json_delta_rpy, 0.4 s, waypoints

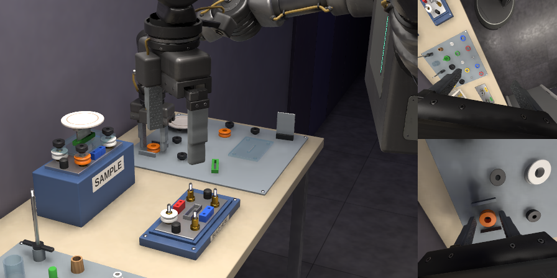R 641 -425 18, 0 0 -100, -96 26 0, 51. L 420 360 400, 0 0 -100, -61 79 0, 110. Camera 268 1093 728, 13 -90 -41, -99 -15 1

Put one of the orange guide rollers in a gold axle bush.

{"right": {"position": {"x": 0.1, "y": 0.0, "z": -3.8}, "rotation": {"roll": 0.0, "pitch": 0.0, "yaw": -0.5}, "grip": 0.23}, "left": {"position": {"x": -0.1, "y": -0.2, "z": 0.1}}}
